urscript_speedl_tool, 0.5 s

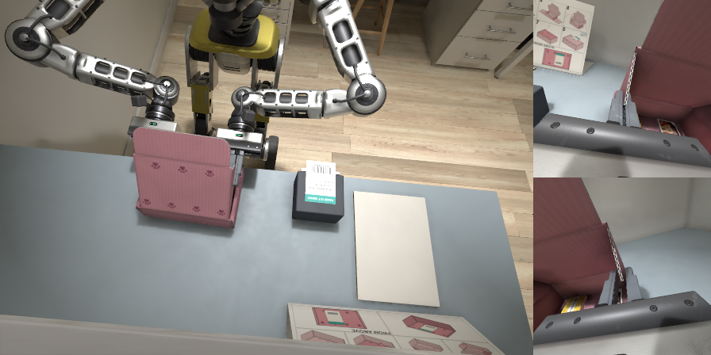R -250 654 296, -13 14 -98, -99 1 14, 14. L -44 651 269, -11 14 -98, -99 -1 11, 2. Base. Camera 1586, 5 92 39, 100 -5 0

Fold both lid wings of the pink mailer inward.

speedl(in_tool([0.014, 0.028, -0.108, 0.17, -0.04, -0.14]), a=5) # right
rq_move(211) # right
speedl(in_tool([0.000, 0.000, 0.000, 0.00, 0.00, 0.00]), a=5) # left
rq_move(255) # left
set_base([0.000, 0.000, 0.000])
